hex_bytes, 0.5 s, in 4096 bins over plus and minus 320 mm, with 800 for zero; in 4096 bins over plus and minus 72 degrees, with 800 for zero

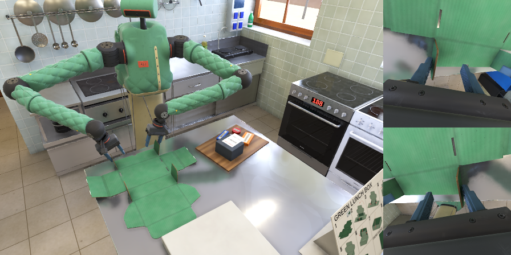R -388 873 996, 30 94 16, -82 34 -45, 61. L -211 873 1096, -30 94 -16, -82 -34 -46, 60. Base. Camera 938, 1 57 82, 100 -1 0

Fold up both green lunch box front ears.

7FF75E9138227F980173E7FC89B9117DA809804757800800800
